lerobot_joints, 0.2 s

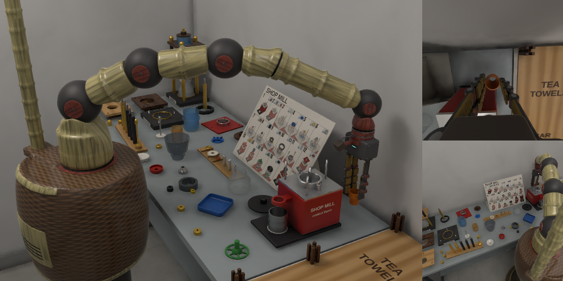R joints 51 62 10 42 0 66 -31, 552 -640 116, 0 0 -100, -35 -94 0, 36. Torso joints 260. Camera -686 -1222 907, 65 62 -43, 69 -73 -2
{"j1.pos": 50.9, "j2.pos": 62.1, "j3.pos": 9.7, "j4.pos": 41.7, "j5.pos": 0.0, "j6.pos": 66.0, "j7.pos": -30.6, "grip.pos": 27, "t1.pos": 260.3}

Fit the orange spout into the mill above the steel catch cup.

{"j1.pos": 50.9, "j2.pos": 58.9, "j3.pos": 8.8, "j4.pos": 42.8, "j5.pos": 0.0, "j6.pos": 69.3, "j7.pos": -30.6, "grip.pos": 23, "t1.pos": 260.3}
